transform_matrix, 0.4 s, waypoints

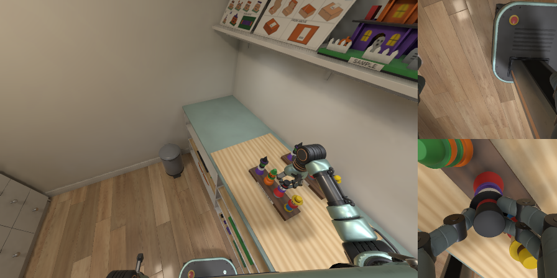R 440 -405 966, 0 0 -100, -30 -96 0, 19, tips 0 -18 145, 12 18 147, -12 18 146. L 124 249 806, 0 0 -100, -1 -100 0, 126, tips 0 75 145, 12 -74 147, -12 -74 147. Base. Camera 132 -6 1614, 70 -4 -71, -5 -100 0
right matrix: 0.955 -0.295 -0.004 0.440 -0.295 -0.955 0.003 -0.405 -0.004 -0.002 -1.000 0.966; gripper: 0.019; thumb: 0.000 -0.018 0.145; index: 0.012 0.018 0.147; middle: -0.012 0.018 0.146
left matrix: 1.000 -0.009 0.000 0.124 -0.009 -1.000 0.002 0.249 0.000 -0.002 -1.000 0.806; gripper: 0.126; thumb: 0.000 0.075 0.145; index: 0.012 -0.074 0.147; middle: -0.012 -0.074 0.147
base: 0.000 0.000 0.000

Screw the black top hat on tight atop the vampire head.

right matrix: 0.389 -0.921 -0.002 0.442 -0.921 -0.389 0.006 -0.406 -0.006 0.000 -1.000 0.966; gripper: 0.004; thumb: 0.000 -0.005 0.140; index: 0.012 0.006 0.143; middle: -0.012 0.009 0.143
left matrix: 1.000 -0.009 0.001 0.124 -0.009 -1.000 0.003 0.249 0.001 -0.003 -1.000 0.806
